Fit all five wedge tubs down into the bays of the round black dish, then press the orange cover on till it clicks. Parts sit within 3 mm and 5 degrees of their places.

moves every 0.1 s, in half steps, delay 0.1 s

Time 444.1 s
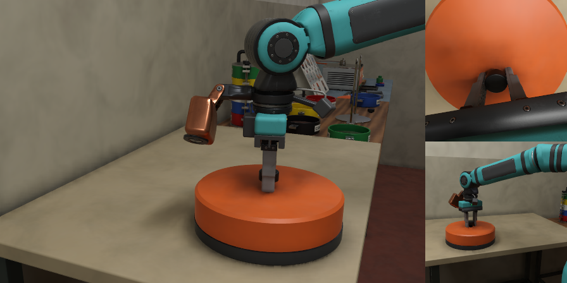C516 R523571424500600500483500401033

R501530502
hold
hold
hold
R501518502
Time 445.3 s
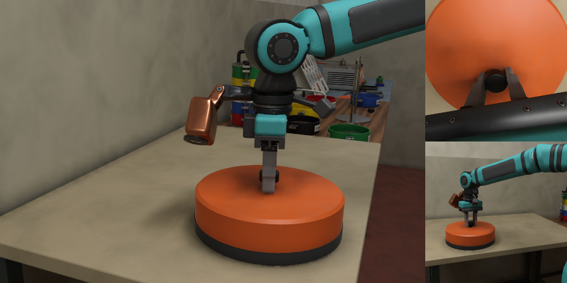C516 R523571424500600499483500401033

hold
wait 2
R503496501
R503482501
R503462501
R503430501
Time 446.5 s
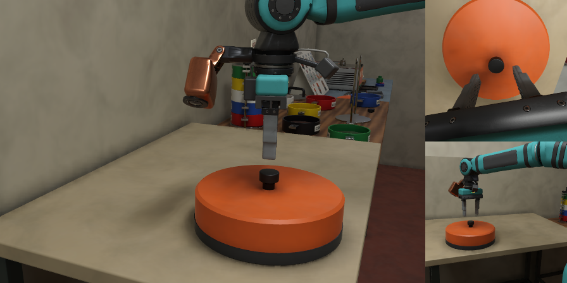C516 R523553424500600499483500401058

R503450501
hold
hold
hold
hold
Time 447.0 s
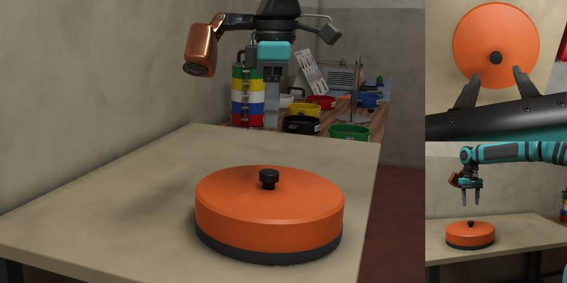C516 R523543424500600499483500401058

hold
hold
hold
R503498501
hold
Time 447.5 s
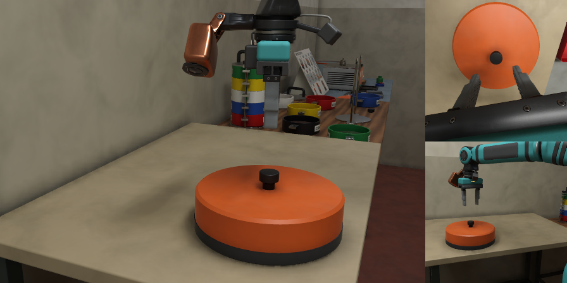C516 R523543424500600499483500401058

hold
hold
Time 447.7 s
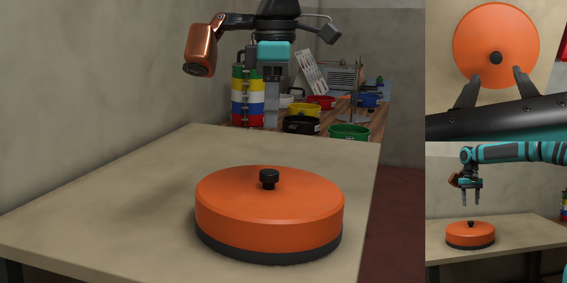C516 R523543424500600499483500401058

R503498501
done
